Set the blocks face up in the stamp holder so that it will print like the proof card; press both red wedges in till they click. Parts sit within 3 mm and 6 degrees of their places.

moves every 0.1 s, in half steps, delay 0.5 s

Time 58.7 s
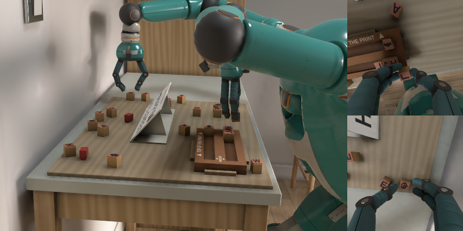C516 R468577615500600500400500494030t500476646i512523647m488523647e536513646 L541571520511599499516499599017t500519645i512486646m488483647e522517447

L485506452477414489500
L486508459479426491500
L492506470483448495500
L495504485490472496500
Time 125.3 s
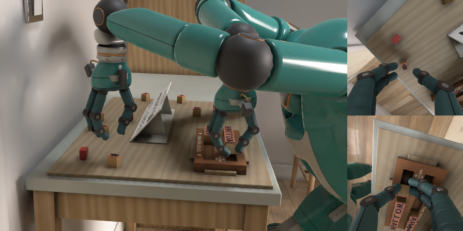C516 R534579477501600509402503480014t500484645i512515646m488515646e527509545 L471570473500600500573500568031t500525646i512477646m488477646e529525430

hold
Rt500498501i500501501m500501501
hold
hold
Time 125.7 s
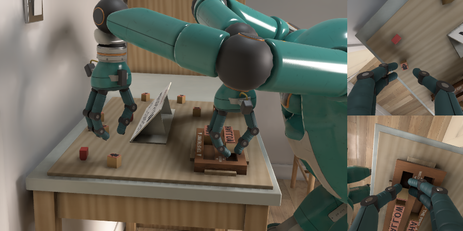C516 R533580477501600504402501480012t500485644i512514646m488514646e525508548 L470570473500600500573500568031t500525646i512477646m488477646e529525430

hold
hold
R500500503
R500500506497500500500
R500500506494500500500
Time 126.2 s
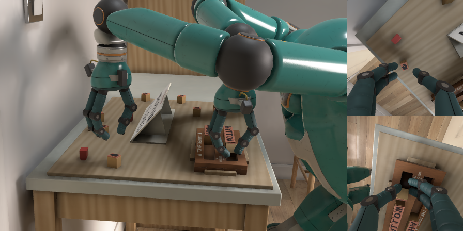C516 R533580477501600503402501480014t500484645i512515647m488515647e525508548 L470570473500600500573500568031t500525646i512477646m488477646e529525430

R502500507492500500500
R502500507489502503500
R500498508486502503500
R500498508482502502500
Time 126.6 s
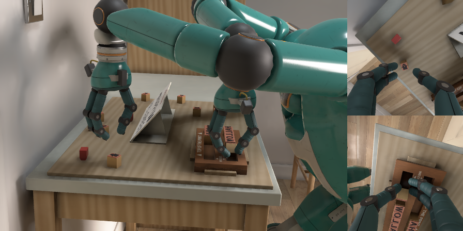C516 R533580477501600503402501479014t500484645i512515647m488515647e524508549 L470570473500600500573500568031t500525646i512477646m488477646e529525430

R500500508479500502500
R500500508477500503500
R502500510476502505500
R502500510475502503500
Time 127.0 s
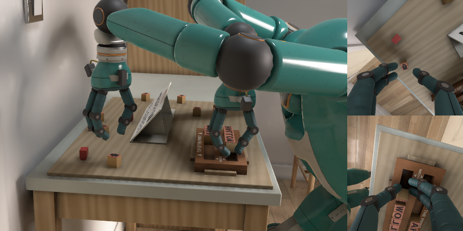C516 R534579479499600495402498480014t500484645i512515647m488515647e522507554 L470570473500600500573500568031t500525646i512477646m488477646e529525430

R500500508472502503500e487496548
R500500508475502503500
R500502508475502503500t500500501
R502502507477502503500m500500499
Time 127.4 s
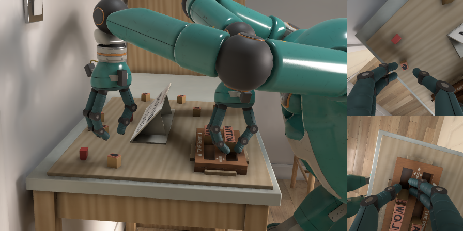C516 R534579480496598478402492482014t500484645i512515647m488515647e518506563 L470570473500600500573500568031t500525646i512477646m488477646e529525430

R502502507480502503500m500499499
R500502506483502503500
R499502504484500502500e495504523
R499502504490500502500
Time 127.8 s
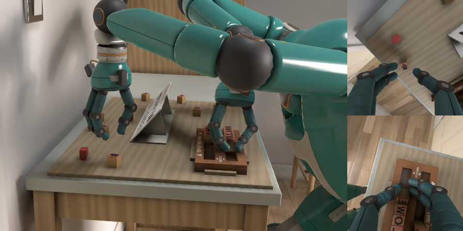C516 R534579481493592462402487485014t500484645i512515647m488515647e516505571 L470570473500600500573500568031t500525646i512477646m488477646e529525430

R500504503494500500500m500498499
hold
Rt500500499m500497499
R499502501
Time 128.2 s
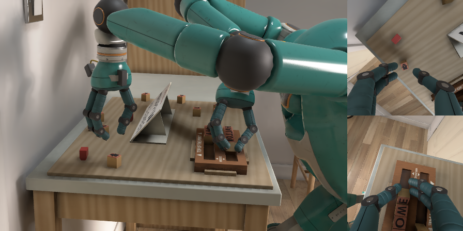C516 R534579482491585448402482488015t500484646i512515647m488516647e514507578 L470570473500600500573500568031t500525646i512477646m488477646e529525430

hold
hold
hold
Rt500501500m500496500
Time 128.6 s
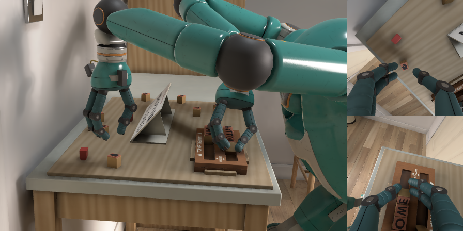C516 R534579482491583445402481489015t500484646i512515647m488516646e513507580 L470570473500600500573500568031t500525646i512477646m488477646e529525430

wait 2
Rm500496499
Rt500497500i500504500m500501499
R500502500499500501500t500491500i500509500m500507499
R500500500494500500500t500490500m500508499
R500498500492498500500t500491500m500507500
R500498500489496500500t500493500
R500500503486496500500
R500500508484496499500t500501500
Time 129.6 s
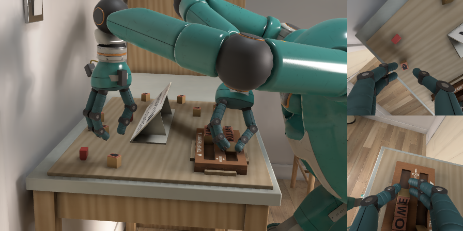C516 R534579482490583445402481489018t500481646i512517647m488516647e513508580 L470570473500600500573500568031t500525646i512477646m488477646e529525430

R500500514484496499500t500503500
R502500518486496500500
R502500518487498502500t500502500
R502500516490498502500
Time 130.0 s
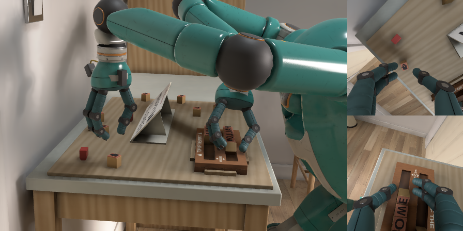C516 R534578482491579440403480489034t500472645i512524647m488524646e512510583 L470570473500600500573500568031t500525646i512477646m488477646e529525430

R502500510493498499500e499510521
R500500506e500504511
R500500503499500501500e500504503
hold
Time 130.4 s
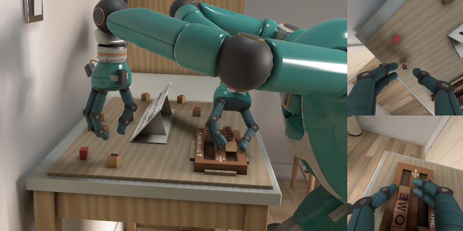C516 R534578485493572430403479488033t500474645i512524647m488524646e510517593 L470570473500600500573500568031t500525646i512477646m488477646e529525430

R500502500
hold
hold
hold
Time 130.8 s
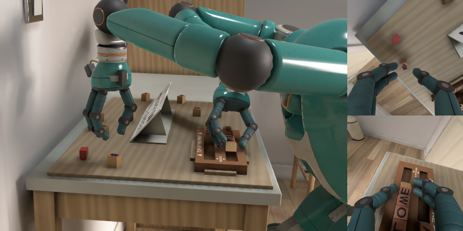C516 R534579487494569428403479488032t500475645i512524647m488524646e510519596 L470570473500600500573500568031t500525646i512477646m488477646e529525430

hold
Rt500508500i500495500m500492500
Rt500510500m500490500
R500500500500500497500t500505500i500495500m500495500
Rt500502500i500494500
R500500500500500500500i500499500m500498500
Rt500505499i500498499m500495499
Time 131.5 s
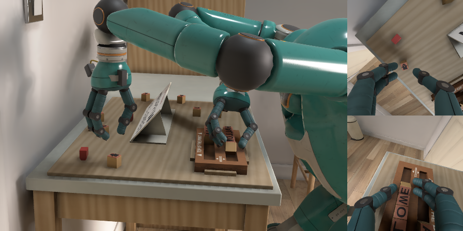C516 R534579487493568427403478488030t500476645i512523647m488523647e510519596 L470570473500600500573500568031t500525646i512477646m488477646e529525430

Rt500506498i500498498m500494498
Ri500498499
Rt500506498i500498499m500493498
hold
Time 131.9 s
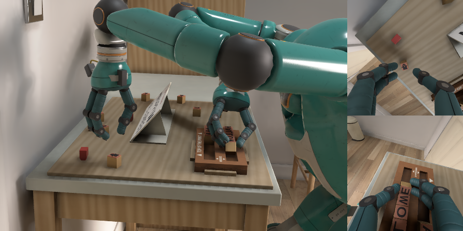C516 R534579487494568427403479488020t500481646i512517647m488519647e510519596 L470570473500600500573500568031t500525646i512477646m488477646e529525430

R499500499503500500500i500499500
R500498497510500498500
R498498496518500498500
R500498494525500499500e516438457
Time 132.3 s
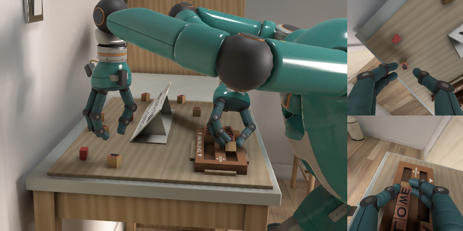C516 R534579487494568427403479488017t500483645i512515645m488518647e510519596 L470570473500600500573500568031t500525646i512477646m488477646e529525430

R500498494531500499500
R497500494535500498500
R497500494537500496500
R498500496537500496500e520470442
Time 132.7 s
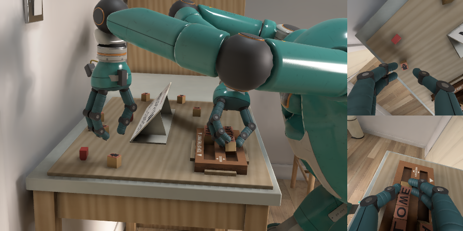C516 R534578487494573432403480487016t500483645i512514645m488518647e511514593 L470570473500600500573500568031t500525646i512477646m488477646e529525430

R500500494535500498500
R500502494535500498500
R500504494535500498500
R498504496534500496500
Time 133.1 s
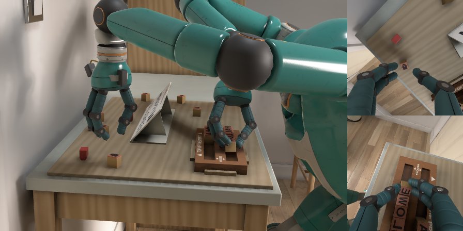C516 R534578486496588452403486482016t500483645i512514645m488518647e515503581 L471570473500600500573500568031t500525646i512477646m488477646e529525430

R500502497530500498500
R500504497525500499500
R500504497521500498500
R499504499517500500500
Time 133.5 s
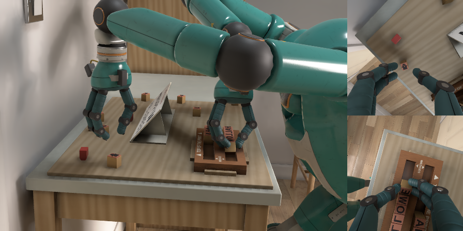C516 R534579485498596473402492480016t500483645i512514645m488518647e518501572 L471570473500600500573500568031t500525646i512477646m488477646e529525430

R500504500508500500500
hold
hold
hold
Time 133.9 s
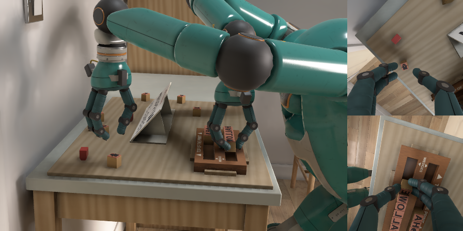C516 R535579485500600496402499479016t500483645i512514645m488518647e522502558 L471570473500600500573500568031t500525646i512477646m488477646e529525430

hold
hold
hold
R499502499t500504499
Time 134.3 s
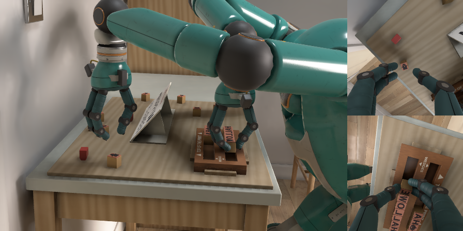C516 R535579485500600500402500479016t500483645i512514645m488518647e523502556 L470570473500600500573500568031t500525646i512477646m488477646e529525430

R498500496t500503499m500494498
R498502493i500501500
R498502493
R497502492
R500500492t500502499m500496499
R498500493499498499500t500501500m500499500
R498498496499496499500t500499500m500501500e503496497
